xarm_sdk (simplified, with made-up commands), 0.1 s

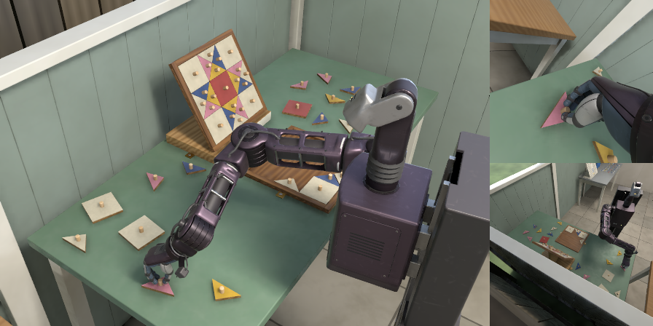R 489 155 28, 0 0 -100, 99 16 0, 10, tips 13 28 104, 20 50 105, 5 51 105, -9 33 55, -18 33 50. Base. Camera -9 779 1011, 32 -71 -63, -91 -41 1
arm.set_servo_cartesian([488.9, 154.9, 28.5, -179.9, 0.2, 99.2])
arm.set_gripper_position(104)
arm.move_thumb(12.5, 27.9, 104.5)
arm.move_index(20.1, 50.0, 105.5)
arm.move_middle(5.1, 50.7, 105.1)
arm.move_ring(-8.6, 33.5, 55.5)
arm.move_little(-18.3, 32.9, 49.6)
base.move(0.0, 0.0, 0.0)

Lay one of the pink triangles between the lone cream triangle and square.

arm.set_servo_cartesian([488.1, 154.9, 25.4, -179.9, 0.2, 99.2])
arm.set_gripper_position(20)
arm.move_thumb(12.5, 32.4, 104.5)
arm.move_index(20.1, 44.6, 105.5)
arm.move_middle(5.1, 45.8, 105.1)
arm.move_ring(-8.7, 33.4, 55.4)
arm.move_little(-18.1, 32.9, 49.7)
